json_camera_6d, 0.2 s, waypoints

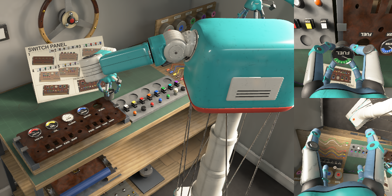R 498 -366 1544, -6 79 62, -99 1 -11, 126, tips 0 -73 123, 72 0 123, 0 72 123, -72 0 123. L -195 -37 1616, -6 78 62, -8 62 -78, 51, tips 0 32 123, 33 0 123, 0 -33 123, -32 0 123. Base. Camera 1111, 6 -78 -62
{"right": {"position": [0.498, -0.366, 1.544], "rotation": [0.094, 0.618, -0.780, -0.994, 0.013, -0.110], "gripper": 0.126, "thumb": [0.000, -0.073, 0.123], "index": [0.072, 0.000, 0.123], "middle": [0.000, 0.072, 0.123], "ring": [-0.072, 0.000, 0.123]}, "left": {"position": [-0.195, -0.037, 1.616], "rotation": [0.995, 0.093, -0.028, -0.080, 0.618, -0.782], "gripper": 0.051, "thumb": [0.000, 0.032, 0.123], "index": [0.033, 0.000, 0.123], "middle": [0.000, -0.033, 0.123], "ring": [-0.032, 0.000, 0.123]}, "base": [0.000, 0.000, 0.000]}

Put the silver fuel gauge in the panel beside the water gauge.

{"right": {"position": [0.498, -0.366, 1.544], "rotation": [0.094, 0.619, -0.780, -0.994, 0.013, -0.110], "gripper": 0.126, "thumb": [0.000, -0.073, 0.123], "index": [0.072, 0.000, 0.123], "middle": [0.000, 0.072, 0.123], "ring": [-0.072, 0.000, 0.123]}, "left": {"position": [-0.233, -0.018, 1.591], "rotation": [0.996, 0.086, -0.023, -0.071, 0.609, -0.790], "gripper": 0.037, "thumb": [0.000, 0.013, 0.116], "index": [0.005, 0.000, 0.112], "middle": [0.000, -0.005, 0.112], "ring": [-0.005, 0.000, 0.112]}, "base": [0.000, 0.000, 0.000]}
